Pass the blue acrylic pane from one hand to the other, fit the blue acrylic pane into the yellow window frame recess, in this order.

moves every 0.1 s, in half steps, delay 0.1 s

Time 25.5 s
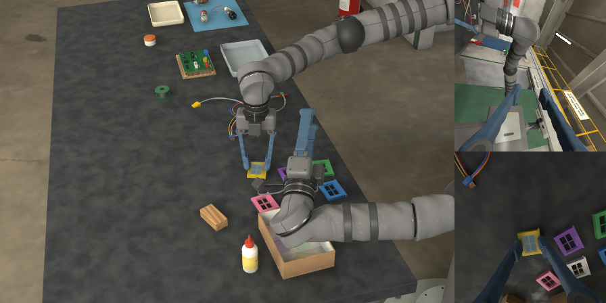C538 R509754562500600494599500487036e574687620 L538689522519466592483407469042e608701462

R497494487500500500474
R497498480
R497500480
R499504486
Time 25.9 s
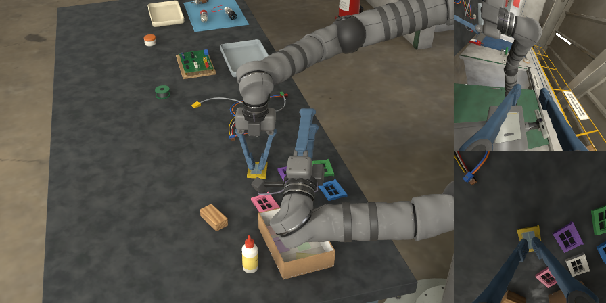C538 R509753560500600494599499487009e574686618 L538689522519466592483407469042e608701462

R499508493
R499512498
R500514500
hold
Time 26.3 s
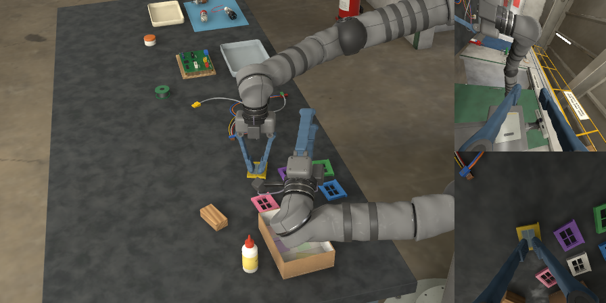C538 R509755559500600494599499487009e574686615 L538689522519466592483407469042e608701462

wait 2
R500494500500500500505
R500478500500500500540
R500448500500500500540
R500420500500500500540
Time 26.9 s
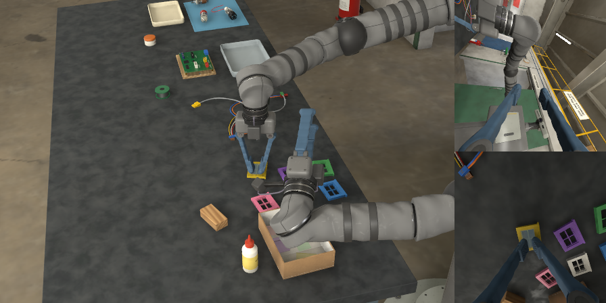C538 R509754559500600494599500487009e574686615 L538689522519466592483407469042e608701462

R500414500500500500536
R500424500
R500452500
R500476500
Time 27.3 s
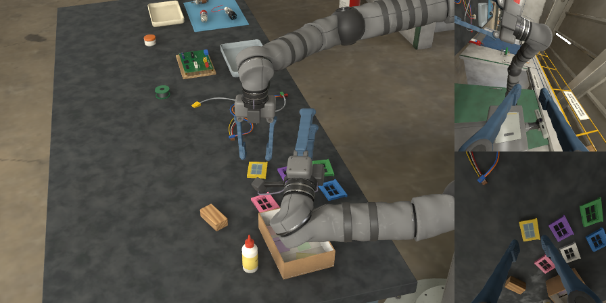C538 R509741559499600494599500487050e572679617 L538689522519466592483407469042e608701462

hold
hold
hold
hold
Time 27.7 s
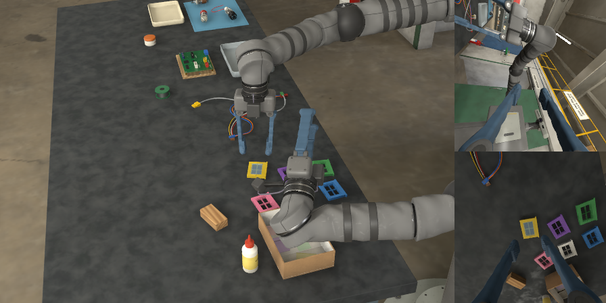C538 R509738559500600494599500487050e572677617 L538689522519466592483407469042e608701462

hold
hold
hold
hold
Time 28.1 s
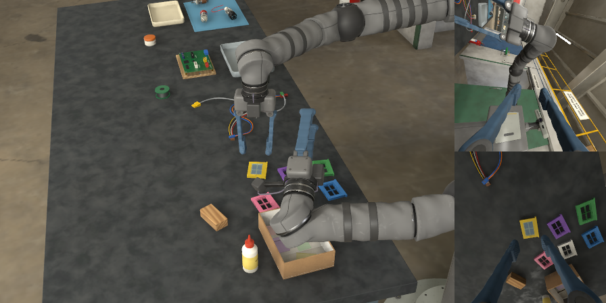C538 R509738559500600494599500487050e572677617 L538689522519466592483407469042e608701462

hold
hold
hold
hold
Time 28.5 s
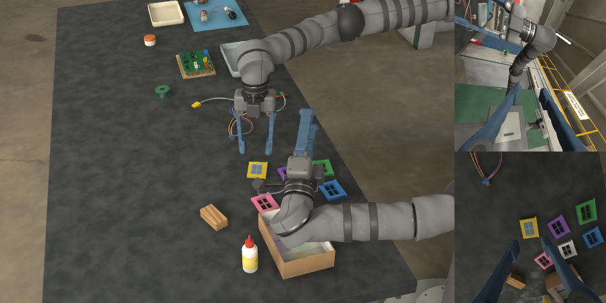C538 R509738559500600494599500487050e572677617 L538689522519466592483407469042e608701462

done
